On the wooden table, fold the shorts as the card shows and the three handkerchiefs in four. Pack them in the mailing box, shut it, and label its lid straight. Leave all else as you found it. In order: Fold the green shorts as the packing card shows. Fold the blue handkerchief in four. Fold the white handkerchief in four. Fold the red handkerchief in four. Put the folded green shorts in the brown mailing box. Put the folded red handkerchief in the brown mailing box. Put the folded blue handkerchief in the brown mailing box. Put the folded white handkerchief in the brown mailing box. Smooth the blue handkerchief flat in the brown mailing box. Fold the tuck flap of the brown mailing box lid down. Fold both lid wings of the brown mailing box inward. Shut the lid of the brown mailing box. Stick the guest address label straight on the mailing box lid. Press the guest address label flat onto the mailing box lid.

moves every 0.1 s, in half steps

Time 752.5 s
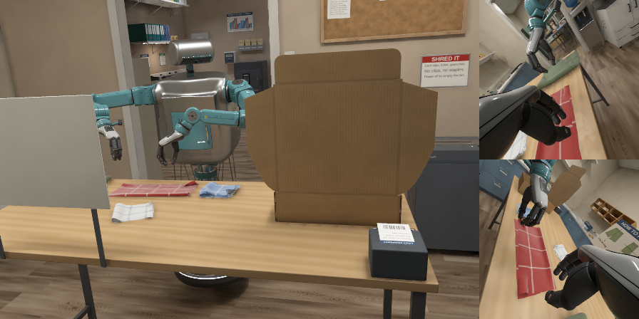C515 R357598657504599484558485420033t515523624i521571625m504571625e303551745 L413607656494600499598506518016t515469625i521438625m504437626e511569668

R483506493510468500500 L461492521500514502500
R482506491510468500500t500499500 L461490521500514502500t500504500i500496500m500497500
R482506491510468500500 L461490523499514504500
R491506493508468501500t500498500i500501500m500501500 L451494524498512502500t500503500i500497500m500497500
R499510496505472503500 L435498527500512498500
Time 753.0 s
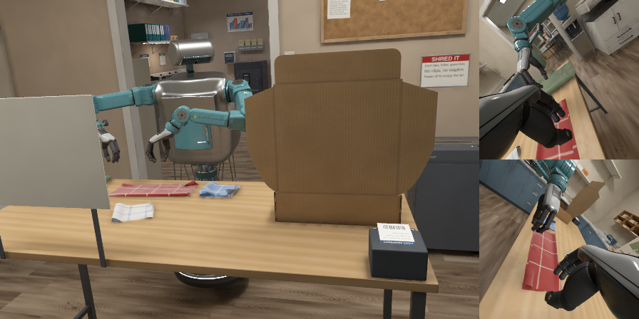C515 R354600655507600494579491439035t515522624i521572626m504572625e306552738 L401605662492600500600508505026t515474625i521433625m504433626e501569666

R504512497503474504500m500501500 L424502529499512496500t500503500i500497500m500497500e420490493
R506512497503476504500 L420502531499512496500
R506512497503476504500i500501500m500501500 L420502531499512496500t500503500i500497500m500497500
R506514499500476502500t501499500 L420504531499512494500
R508512497500476502500m500501500 L420502529499512494500t500503500i500497500m500497500
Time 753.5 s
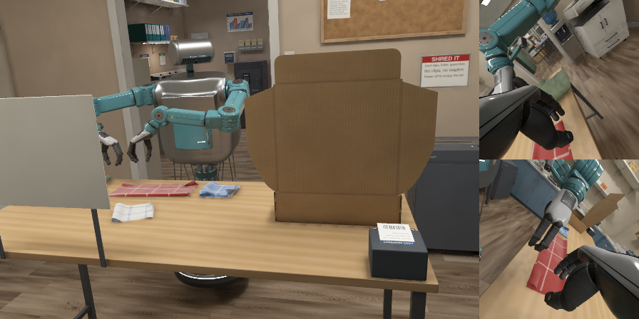C515 R355603655506600497590494456037t515521624i521573626m504573625e309554732 L382605669497600500600503495033t515477625i521429625m504429626e478567666

R506512497501476504500 L420502529499512496500
R508512497503476504500t500499500i500501500m500501500 L420502531499512496500t500503500i500497500m500497500e412478522
R508514499502476502500 L420502533499512496500e413458524
R504510499500480502500 L437500525500510498500e433462523
L469500511
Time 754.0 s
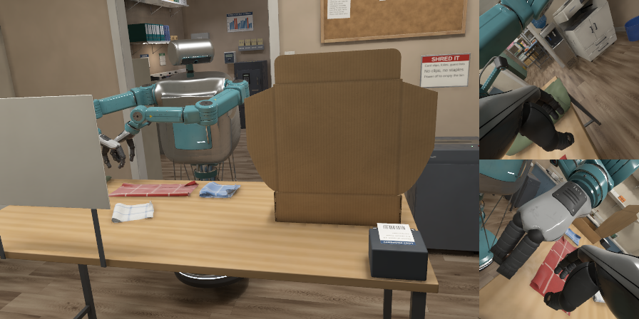C515 R357606654504600499597496477039t515520624i521574626m504574626e313556726 L361606677502600500599498484039t515480625i521426625m504426626e456560672

L494500501500500500500
hold
L500500500
R500500500
hold
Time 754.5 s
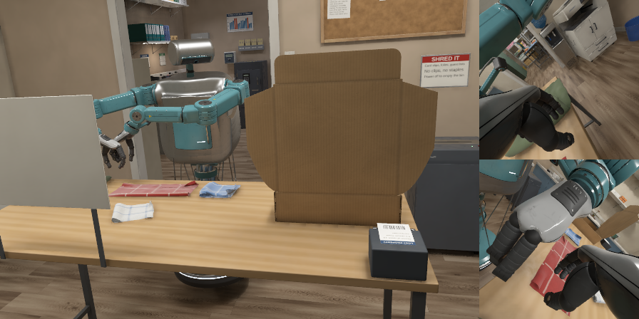C515 R357606654503600499597496477039t515520624i521574626m504574626e314556725 L361606677502600500599498484039t515480625i521426625m504426626e455560673

B504502500
B516507500
B530513500
B539518500
B541519500
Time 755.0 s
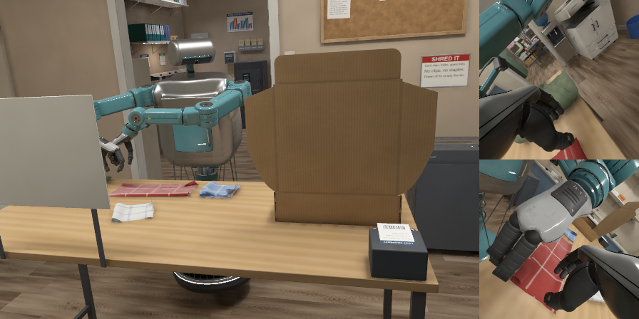C515 R359607639503600499597496477039t515520624i521574626m504574626e316556713 L363606662502600500599498484039t515480625i521426625m504426626e457560660

B534516500
B521510500
R499498504500500500500
hold
hold
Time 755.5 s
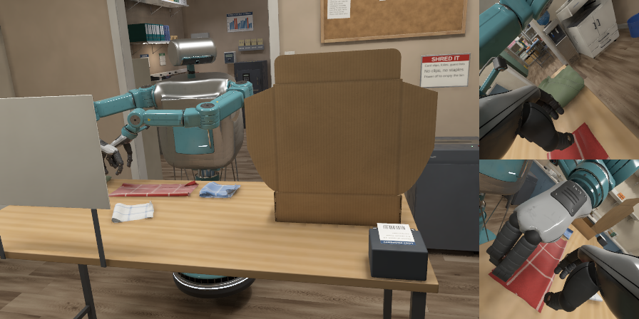C515 R361606631503600499597497477039t515520624i521574626m504574626e318556702 L365606653502600500599498484039t515480625i521426625m504426626e459560649

hold
hold
hold
hold
R498518498 L500518500500500502500e504502499
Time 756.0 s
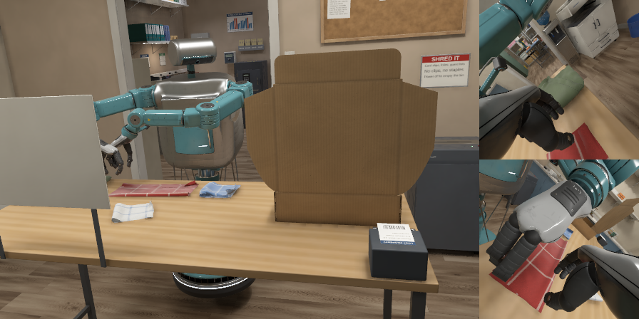C515 R361606631503600499597496477039t515520624i521574626m504574626e318556702 L365606654502600500599498484039t515480625i521426625m504426626e459560650

R497534494 L500536498501500504500e506512499
R497542492 L499544496501500504500
R495542493 L499542496499500504500
R497540496 L500542498
R500540500 L500542502
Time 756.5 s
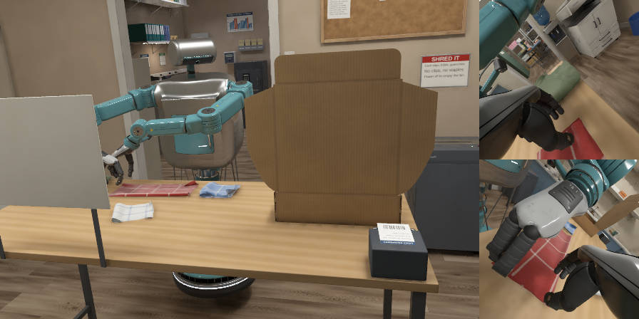C515 R360617630503600499597496477039t515520624i521574626m504574626e319561701 L364617653499600500599501484039t515480625i521426625m504426626e460565650

R500540500 L500540502
R500538500 L500536500
R500524500 L500524500
hold
hold
L500500500
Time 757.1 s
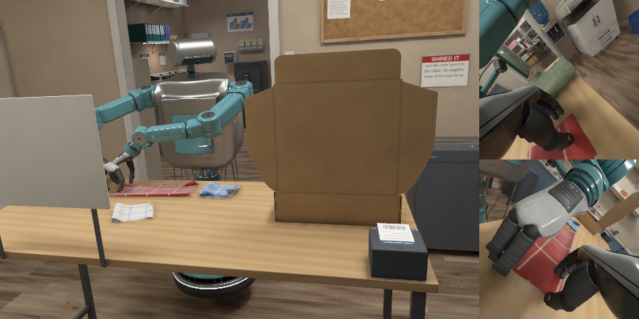C515 R360624630503600499597496477039t515520624i521574626m504574626e321564701 L364624653499600500599501484039t515480625i521426625m504426626e460569652

hold
hold
hold
L500500502
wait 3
R500506500 L500506500
R500510500 L500510500
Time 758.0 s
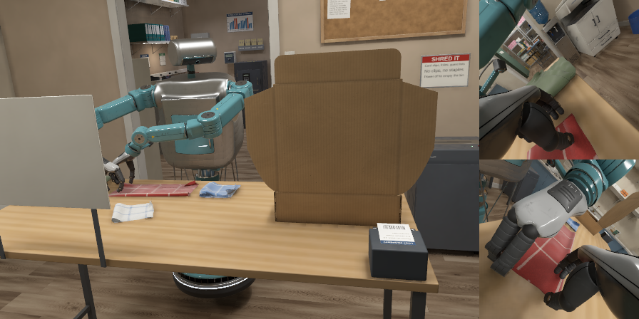C515 R360624630503600499597496477039t515520624i521574626m504574626e321564701 L364624653499600500599501484039t515480625i521426625m504426626e460569652

R500512500 L500512500
R500512500 L500512500
R500512500 L500512500
R500512500 L500512500
R500512500 L500514500
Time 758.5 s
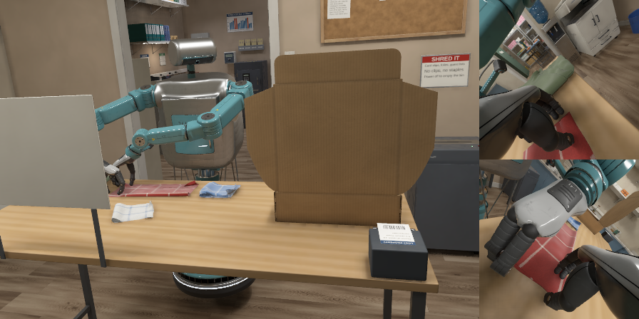C515 R360626630503600499597496477040t515520624i521574626m504574626e321566700 L364626654498600500599502484040t514480624i521426625m504426626e460571652

R500516500 L500518498
R500518500 Lt501500500
L502518498t502500500
Rt500500501
hold
Rt499501501
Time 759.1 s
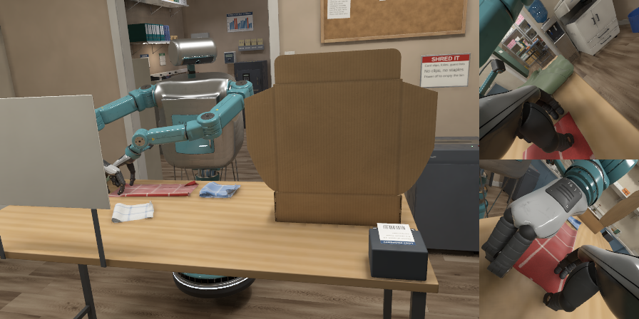C515 R360626629502600499597498477040t516519624i521574626m504574625e322566700 L364627654499600499599501484040t514481624i521426625m504426626e459571653

Ri500499500m500499500 L502518498i500501500m500501500
R500518500t500506499i499496499m500498499 L504518497t501494500i500505499m500503499
R502518500499500496500t500513498i499491499m500495499 Lt501496501i500504500
R502518500499500494500t501523495i499485497m500492498 L506518497t501492499i500506499m500504499
R504516501t501524494 L506518497502500500500t501502500i500501500m500502500
R508516501501498494500t502529491i500486495m500491497 L506518497t501495500i500503500
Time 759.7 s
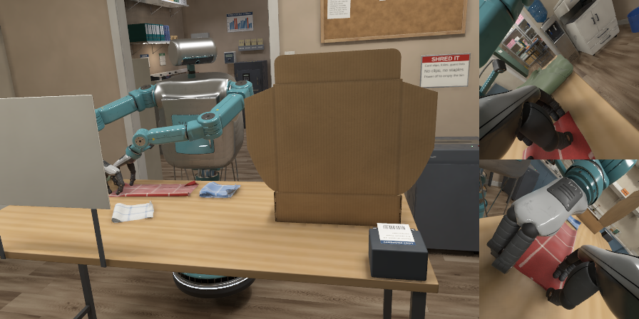C515 R360627629503600499597497477015t516533622i520561623m504567624e322566700 L365627654500600499599500484032t514477623i521431625m504430625e460571652

R508512499t501513496i500493498m500494499 L504518497t502486498i499508499m500504499
R504510499499500496500t500504500i500497500 L506518499t503475494i499515496m500507498
R502508500499500496500t500504500i500496500m500497501 L506518499500500500500t504470490i499518494m500510497
R500508500499500496500t500503500 L504516499t503475491i500515495m500509498
R502510500499500496500m500498501 L506512497i500511496m500507499
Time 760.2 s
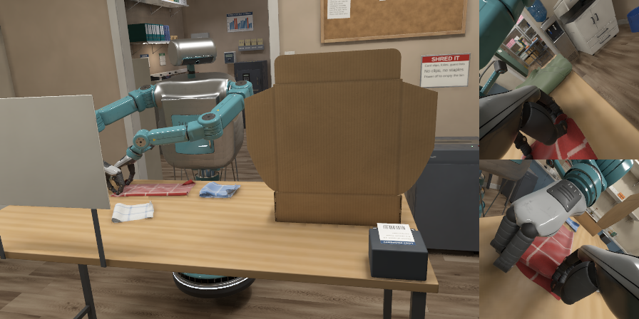C515 R362627629507600498597493477001t516542620i521556622m504560623e322567700 L366627653500600499599500484001t516457619i521443622m504439622e460571652

R504510499t500501501i500497500 L508512499t502487495i500511497
R504510499502500498500t500502500m500498500 L508512499t502486494i499513496m501505499
R504510499501500496500t500502500 L508512499t502487495i499512496m501505499
R504510499499500496500t501508498i500493498m500496499 L508512499t502485494i499514495m500506499
R504510499499500496500e500500500 L510512498t502486495i499513496
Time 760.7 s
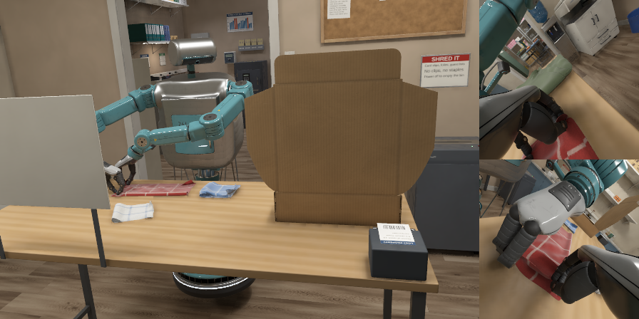C515 R363627629510599497597489477000t516542621i521556623m504558623e322568700 L367627653499600500599501484000t516457620i521443623m505443623e462571651

R504508499499500494500t502516493i499488495m500494498 L510512498t502484493i499515495m500506499
R504508499499500494500t502517493i499486495m500494499 L510512496i499516494
R504508499499500494500t501515494i499487496m500495499 L508512497t502485494i500515495
Rt501514495i499488496 Lt502487495i500513495
Rt501512496i498490496 Lt502489496i500511496m500503499
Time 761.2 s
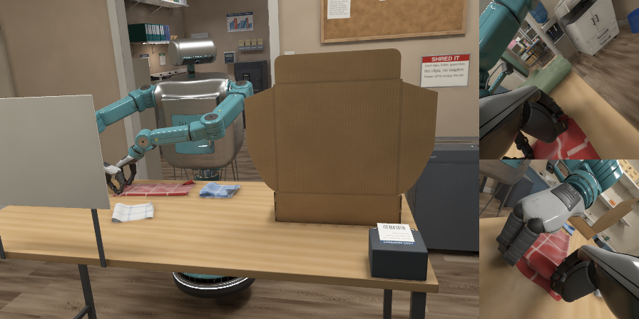C515 R364627629515599496596485477000t516543621i522554624m504555624e322568701 L368627653499600500599501484000t516458621i521444624m504445623e463571651

Rt500507498i499493498m501497500 Lt501492498i499509497
Rt500504499i499495498m501498500 Lt500495499i500507498m500502500
Rt500501500i500496499m500499500 Lt500497499i500506498m500501500
Lt500498500i500506499
R500510500500500498500t500503499i499495498 L506512499500500500500t500497499i500506498
R502510500499500496500t500504499i499494498m500498499 L508512499
R502508500 L510510498t500495499m500502500
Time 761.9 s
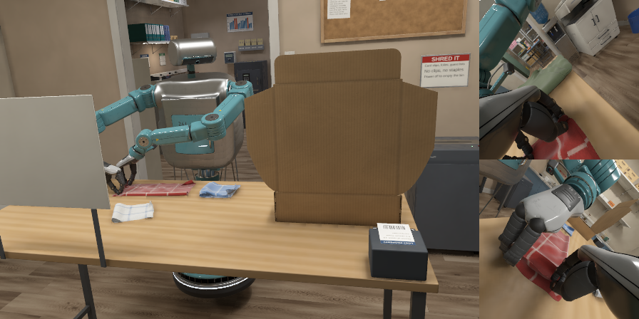C515 R364627629516599495596484477000t516542622i521555625m504555624e322569701 L368627653498600500599502484000t516459622i521445625m504444624e464572650

R504508499 L508510499502500500500
L506510499i499506498
Li499507498
L504510499m500503499
hold
L504510499500500498500
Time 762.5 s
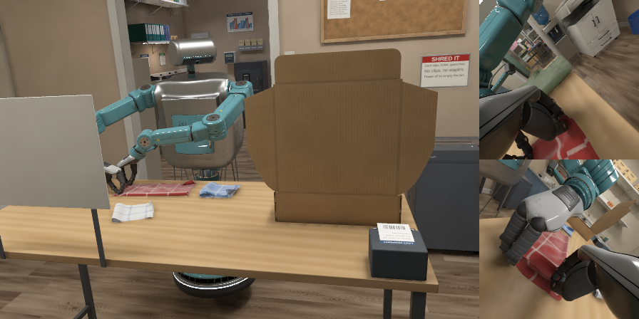C515 R365627629517599495596483477000t516542622i521555625m504555624e322569701 L369627653497600500599503484000t515458623i521444625m504444625e465572650

hold
hold
R502502500 L506504497
R504494499 L508496497
R506488499 L508490499t501495498e507486493
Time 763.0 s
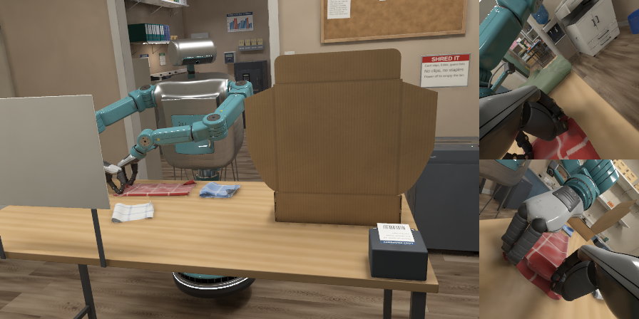C515 R365626628516599496596483477000t516542623i521555625m504554624e322569701 L370626652498600500599502484000t515459623i521445625m504445625e465572650

R506484499 L506484501t501494498i500508498
R504482499 L504482499
R504484497 L504484499m501502499
R502490498 Li499507497m500503499
Ri500494498
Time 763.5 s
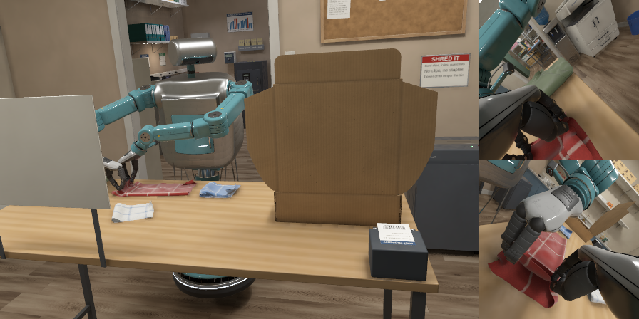C515 R366622628516599495596483477000t516542623i521555625m504553623e321567701 L371622653498600500599502484000t515460623i521446626m504446624e467569648

hold
L500500500
hold
hold
Rt501505498
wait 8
R498504500 L496504501
R494508501 L492508501
R492510501 L490510504
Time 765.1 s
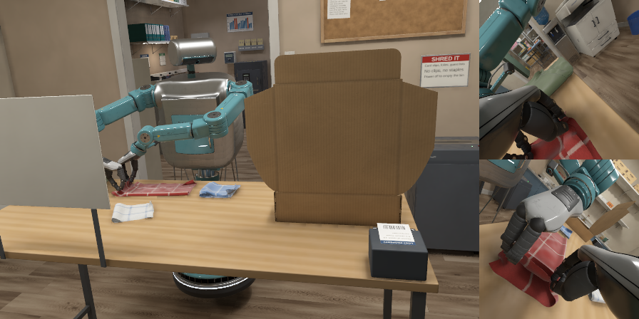C515 R366623628517599496596483477000t515542623i521554625m504553623e321567701 L370623653498600500599502484000t515459623i521445625m504447624e466569649

R492510501 L490510504
R492510501 L492508503
R492510501 L492508503
L490506504t501496499i500505498m501500500
L488502502500500498500t500501500i500500499m501497500
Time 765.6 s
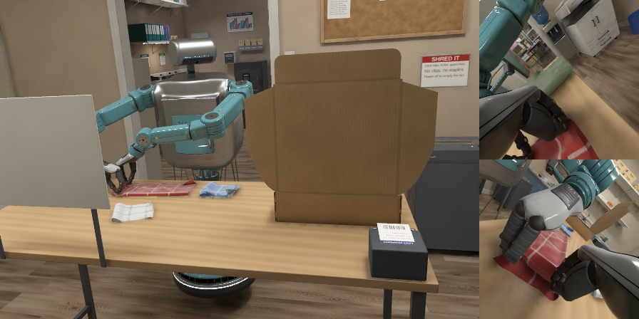C515 R364625629517599496596483477000t515542623i521554625m504553623e322568701 L368625653498600500599502484000t515459623i521445625m504446625e463570650

L486500502499500496500t500509501i500493500m500491501
L486498502t500506501i500496500m500496500
L486498502500500498500t500510501i500491501m500492501
L488498502500500498500t500504500i500497500m500498500
L492494501t500508500i500493500m500493500
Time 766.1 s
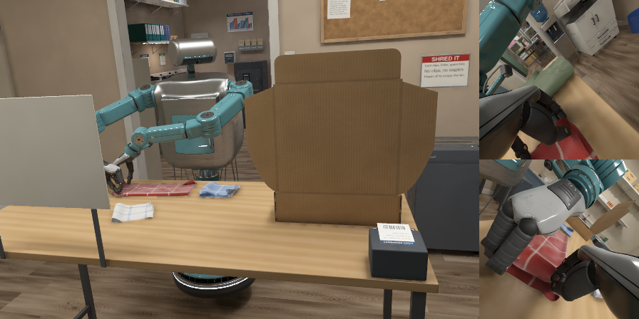C515 R364625629517599496596483477000t515542623i521554625m504553623e322568701 L364625654501600500599499484016t515469624i521438625m504438625e459569652

L498492500t500511500i500489500m500489500
Lt500513500i500487500m500487500
Lm500490500
hold
hold
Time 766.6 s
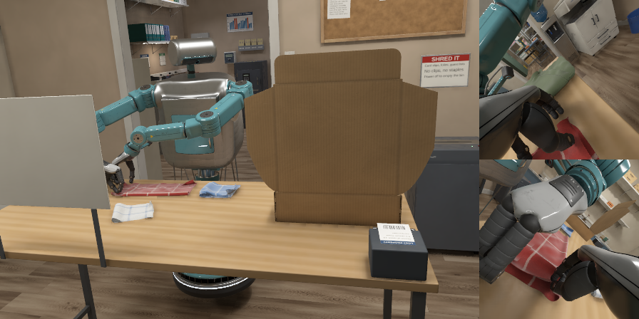C515 R364625629517599496596483477000t515542622i521554625m504553623e322568701 L364624654501600500599499484043t515482624i521424625m504424625e458569652

hold
L500504500
L500508500
L500512500
L500512500
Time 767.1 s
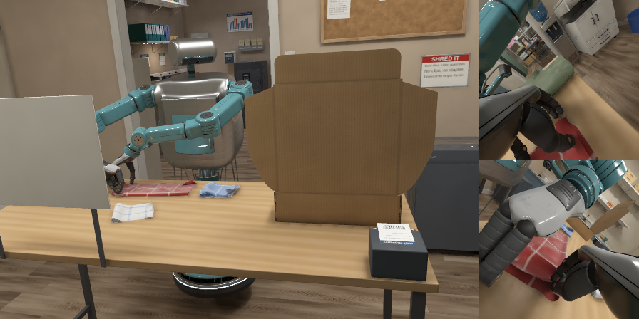C515 R364625629517599496596483477000t515542622i521554625m504553623e322568701 L364626654501600500599499484044t515483624i521424625m504423625e458569653

L500512500
L500512500
L500512500
L500516500
hold
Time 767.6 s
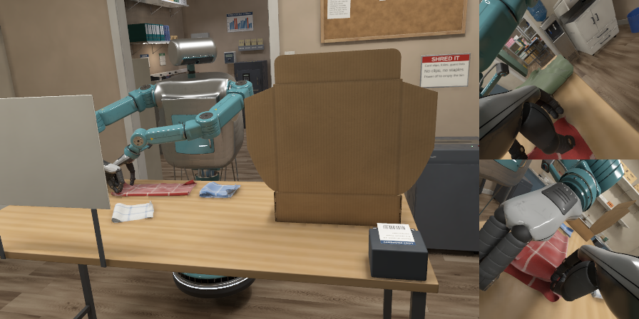C515 R364625629516599495596483477000t515542622i521554625m504553623e322568701 L364627654501600500599499484046t514484624i521424625m504424625e458570653

Lt501498501
hold
Lt502497501
hold
L504516497t501497500i500501500
L504516497500500500500t501491499i500505500m500503500
L506518497t501495500i500503500m500504500
L506516499t501490498i500506499m500503499
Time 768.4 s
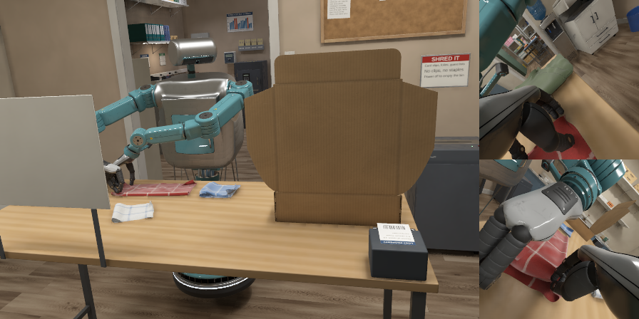C515 R364625629516599496596483477000t515542622i521554625m504553623e322568701 L364627654502600499599498484042t515482624i521425625m504425625e457570653

L508516499t502482497i500512498m500505499
L508516497t503472493i499518496m500508498
L506516497500500498500t503473492i499516496m500509498
L506514499t503478492i499514496m500510498
Lt501492498i500506499m500506500
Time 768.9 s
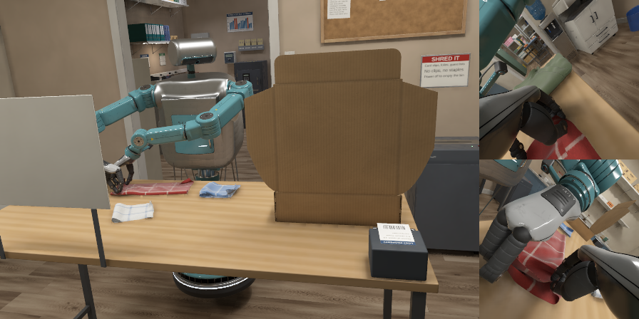C515 R364625629517599496596483477000t515542622i521554625m504553623e322568701 L365627654502600499599498484003t516457618i520441622m504436622e458570653

Lt500501501i500503500m500502501
Lt500504502i501501501m500501501
Lt499506503i500500501
Lt499507503i500499501m500500501
Lt499506503i500498502
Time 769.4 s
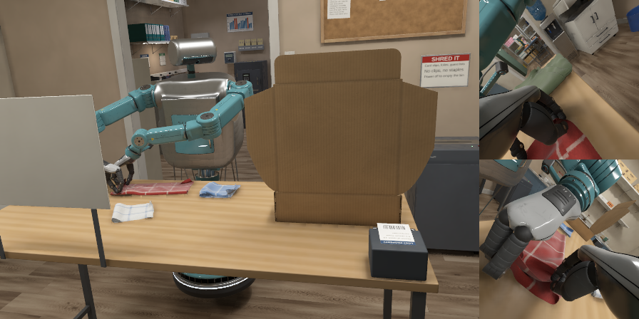C515 R364625629516599495596483477000t515542622i521554625m504553623e322568701 L365627654502600499599498484004t516459621i520442623m504438623e459570653

Lt500507503i501497502
Lm500499501
Lt500504502i500498501m500501501
L504514499501500496500t499505502
L504512499t500502501i500501500m500502500
L504512499499500496500t500498500i500503500m500503500
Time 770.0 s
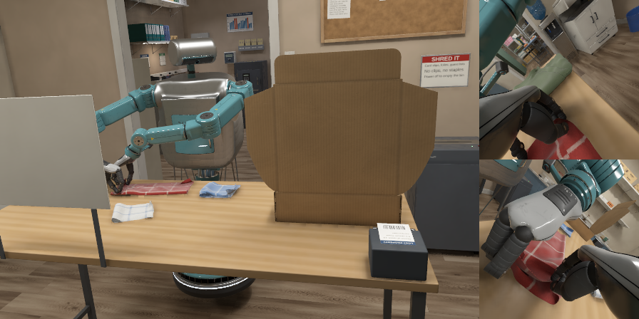C515 R364625629517599496596483477000t515542622i521554625m504553623e322568701 L365627654503600500599497484005t516460622i521442624m504439624e458570653

L504512499499500496500i500503499
L504512499499500494500t500497499i500503499
L504510499i500503499m500502499
L502510500499500496500m500502500
hold
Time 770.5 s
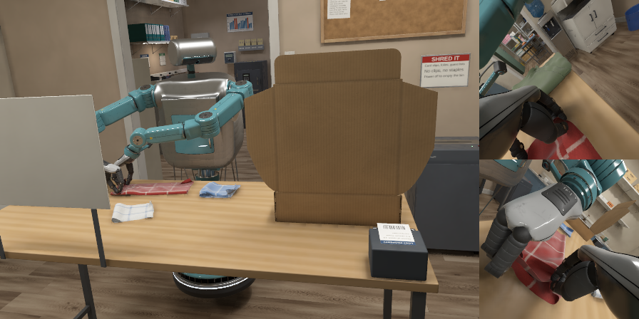C515 R364625629517599496596483477000t515542622i521554625m504553623e322568701 L365627654505600499599495484002t515459622i521444624m504441624e457569653

L504508499499500496500
hold
L502508500499500496500
hold
hold
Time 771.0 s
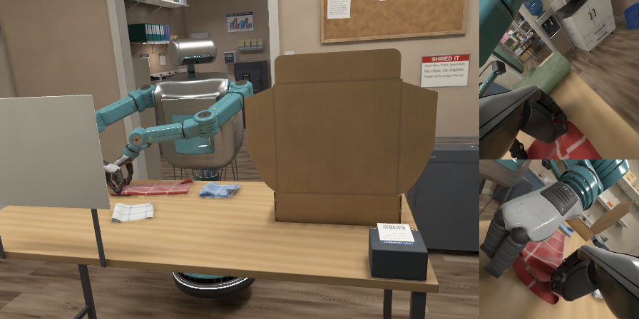C515 R364625629517599496596483477000t515542622i521554625m504553623e322568701 L365627654507600499599493484002t515460622i521444624m504442624e456569654

hold
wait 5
R502496500 L506500499
R502490500 L508492499
R502488500 L508486499t501497500
R502488500 L504482499i500503499
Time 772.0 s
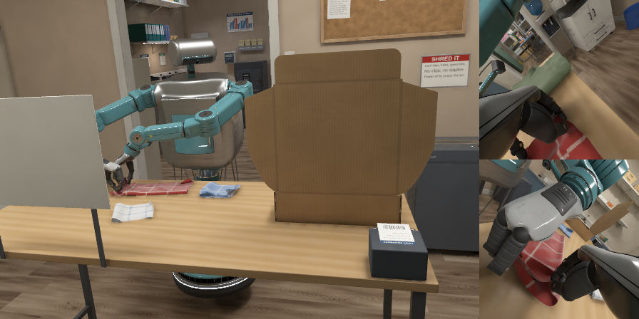C515 R364623629516599496596483477000t515542622i521554625m504553623e321568701 L367625654507600499598493484001t516459622i521444624m504442624e457568653

R504488499t501505499 L504482499
R504488497 L506482499t500496499m500502499
R504488497 L506482499i500504499e505484491
R502490500m500499500 L504484499
R500494500i499494498 L502490500
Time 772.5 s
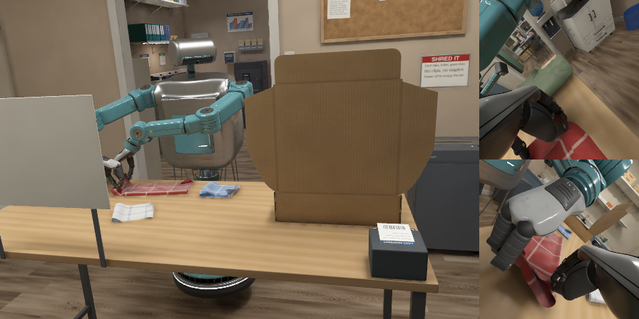C515 R365620628516599496596483477000t515542623i521554625m504553623e321567701 L368620654507600499598493484001t516459623i521444624m504442624e459565651

R500498500
hold
Rt502506498
Rm500499500
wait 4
R498494502t502505498i500495498 L502496500
R494488503500500502500t501500500i500499499m500503501 L504492499
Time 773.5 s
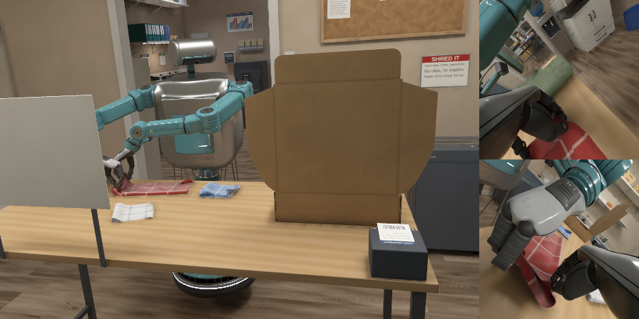C515 R365620629517599496596483477000t514542623i521554625m504552624e321566702 L368620654507600499598493484001t516459623i521444624m504442624e459565651

R492486503501500504500t501490501i500508500m500510501 L506490499
R492488503503500504500t501493502i500504501m500506502 L506490499
R488494504500500498500t501488501i500510501m500509501 L504490497
R485502505499500492500t500496501i500503501m500503501 L504490497
R481508507498500488500t500492500i500508500m500508500 L504492499
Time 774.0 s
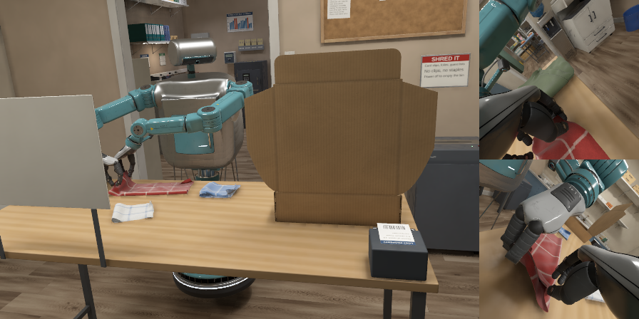C515 R362618630517598496596482477015t515531624i521562626m504562625e319565703 L369617653507600499598493484001t516459623i521444624m504442624e460563649

R483508507496500488500t500499500i500501500m500502500 L504492499
R483506507496500488500t500494500i500506500m500506500 L504490499
R485506507498500488500t500490500i500509500m500509500e497504507 L504490499
R488504504499500492500t500488500i500512500m500512500 L504496499
hold
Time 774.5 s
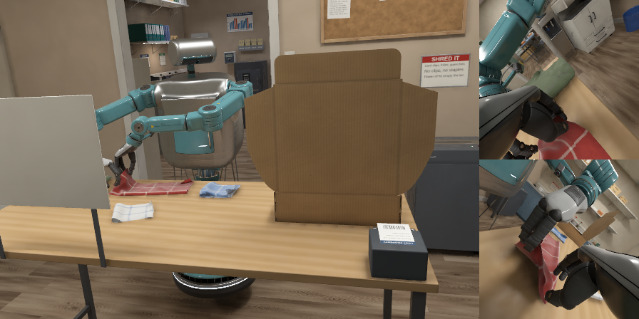C515 R358619631527596493593472478036t515521625i521573626m504573626e318568705 L370615653507600499598493484001t516459623i521444624m504442624e462562649

Rt500495500
hold
hold
R503504506499502494500
R504510513498504490500m500499500
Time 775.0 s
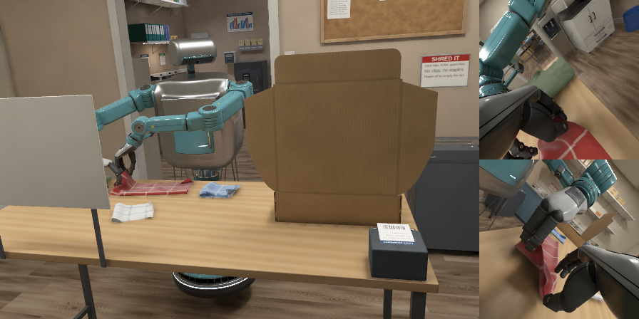C515 R359619631528596493593471477045t515517625i521577626m504577626e318568706 L370615653507600499598493484001t516459623i521444624m504442624e462562649

R501512520496506488500
R501510518496506488500t500501500i500499500
R503510518496506488500t500501500
R505510515498506488500
R508508511499504492500
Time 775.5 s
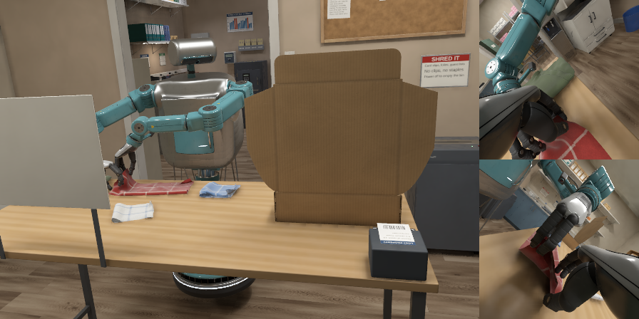C515 R360622636538592488588461473044t515517625i521576626m504576626e316572713 L370615653507600499598493484001t516459623i521444624m504442624e462562649

R512504502
R514502498
R516502497
R516502499
R516500497
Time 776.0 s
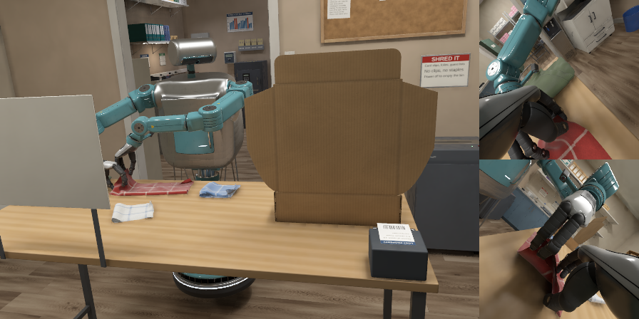C515 R363623636539591488587459473044t515517625i521576626m504576626e316573713 L370615653507600499598493484001t516459623i521444624m504442624e462562649

R516500497
R516502497
R516502497
R514502498
R509500494
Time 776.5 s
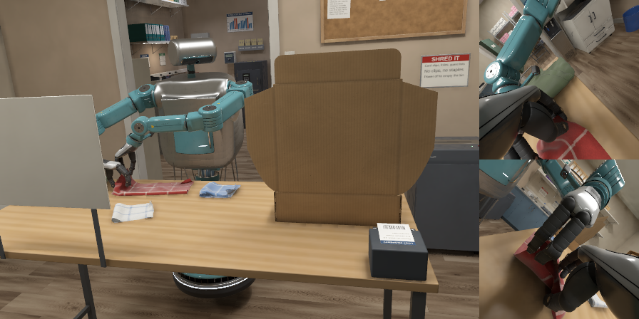C515 R367623635539591488587459473044t515517625i521576626m504576626e317574712 L370615653507600499598493484001t516459623i521444624m504442624e462562649

R505498493
R502496489
R500496490
R500494490
R502496489t500501500i500499500m500499500
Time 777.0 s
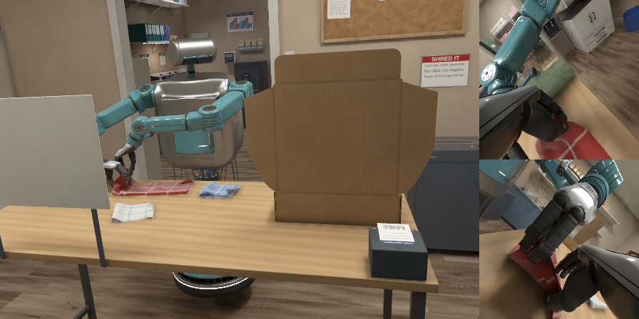C515 R368622633539591488587459473044t515517625i521576626m504576626e318574710 L370615653507600499598493484001t516459623i521444624m504442624e462562649

R502496489
R501496492
R499492492t500505499i500496499m500498499
R497490492t500502500i500498500m500498500
R497490492t500504500i500497500
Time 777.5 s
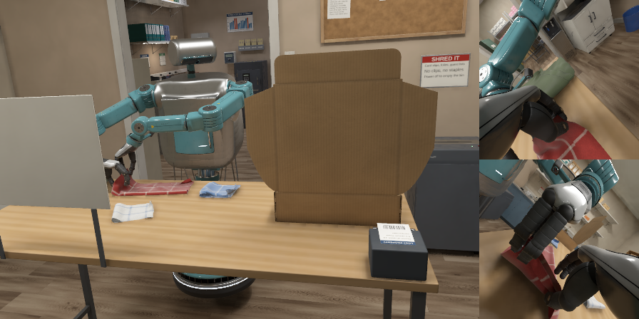C515 R368620630539591488587459473038t515520624i521573625m504574625e319573708 L370615653507600499598493484001t516459623i521444624m504442624e462562649

R497490494t500501500i500499500m500499500
R497490494t500503500i500498500
R497492494t499500500i500500499m500499500
R499494496t500499500i500501500
R500498498t500499500i500501500
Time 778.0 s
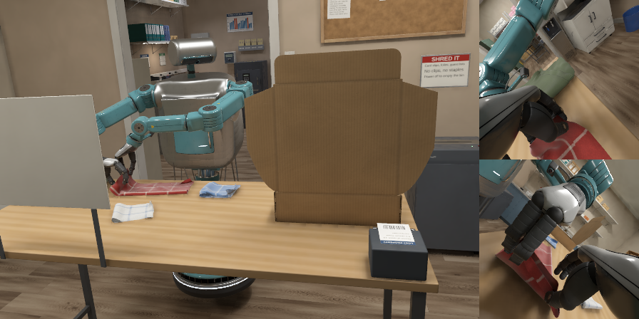C515 R368618629539591488587459473036t515522624i521572625m504573625e319572707 L370615653507600499598493484001t516459623i521444624m504442624e462562649

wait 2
R498502500t500501500i500499500m500499500
R496502501t500505499i500497499m500498499
R496502501t500504500i500496500m500496500
R496500499i500498500m500499500
R495500497t500500501i500500501m500499501
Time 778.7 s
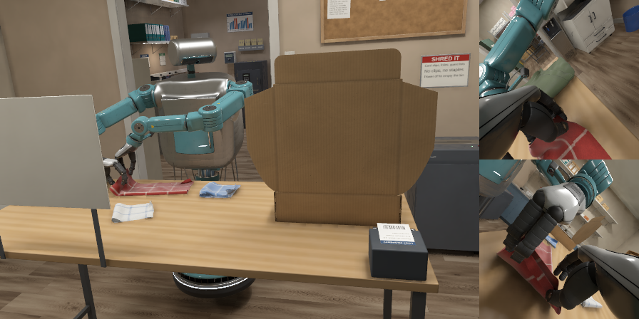C515 R367619629539591488587459473029t515525624i521569625m504570625e319573707 L370615653507600499598493484001t516459623i521444624m504442624e462562649

R495500497t500503500i500496500m500495500e499494496
Rt500504500e499494496
R496500499t500505500i500495500m500494500
R496502499t500504500i500495500m500496500
Rt500503499i500498499m500499499 L500500500
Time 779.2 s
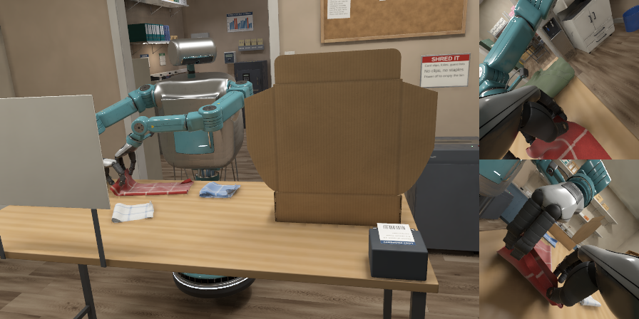C515 R366619628539591488587459473019t515530624i521564625m504564625e319572706 L370615653507600499598493484001t516459623i521444624m504442624e462562649

R498502500t500501500i500498500m500498500
R498502502t500504500i500496500m500495500
R496502503i500497501m500496501
Rt500504500i500495500m500495500
R496502501t500504500i500496500m500497500
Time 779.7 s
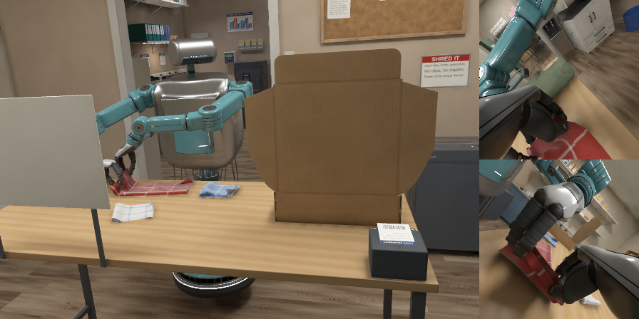C515 R365619629539591488587459473010t516534624i521560626m504559626e319572707 L370615653507600499598493484001t516459623i521444624m504442624e462562649

Rt500503499i500497499m500498499
R496500501t499501500i500498500m500498500
Rt499504500i500495500m500495500
R498500500i500496500
Rt500504500i500495500m500495500
